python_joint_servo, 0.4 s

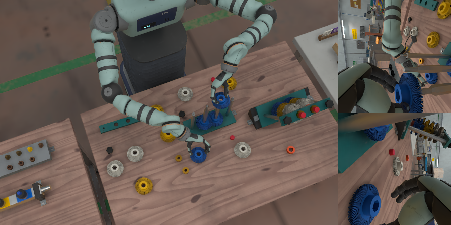R joints 79 33 -52 65 77 -48 -32, 731 -45 54, 58 -8 -81, 22 97 6, 51, tips 12 8 104, 18 71 105, 3 71 105. L joints 88 62 -49 106 95 -68 -6, 606 101 243, 59 5 -81, -18 98 -6, 31, tips 13 -22 104, 17 -65 107, 4 -67 105. Torso joints 153. Base. Camera 1094 -308 1525, -37 13 -92, 37 93 -1
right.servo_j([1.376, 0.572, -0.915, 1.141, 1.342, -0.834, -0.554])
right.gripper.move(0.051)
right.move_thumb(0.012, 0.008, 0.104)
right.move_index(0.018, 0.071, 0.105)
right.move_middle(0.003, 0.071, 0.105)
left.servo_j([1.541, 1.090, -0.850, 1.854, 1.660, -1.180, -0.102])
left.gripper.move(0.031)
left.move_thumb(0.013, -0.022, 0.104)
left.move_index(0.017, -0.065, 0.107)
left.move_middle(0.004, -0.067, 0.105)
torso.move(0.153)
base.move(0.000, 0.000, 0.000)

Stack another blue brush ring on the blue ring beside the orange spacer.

right.servo_j([1.367, 0.566, -0.917, 1.135, 1.332, -0.821, -0.562])
right.move_thumb(0.012, 0.007, 0.104)
right.move_middle(0.003, 0.072, 0.105)
left.servo_j([1.529, 1.092, -0.847, 1.857, 1.661, -1.171, -0.118])
left.gripper.move(0.016)
left.move_thumb(0.015, -0.034, 0.101)
left.move_index(0.017, -0.052, 0.105)
left.move_middle(0.004, -0.066, 0.105)
